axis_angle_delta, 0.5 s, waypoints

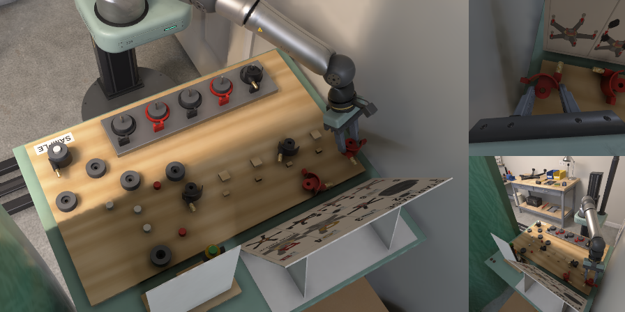R 780 324 859, 42 12 -90, 27 -96 0, 43. Camera 1214 -358 1988, -41 30 -86, 49 87 7

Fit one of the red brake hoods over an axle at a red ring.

position: -8.5 -5.3 5.0; rotation: -0.04 0.03 1.00 0.5; gripper: 3.1
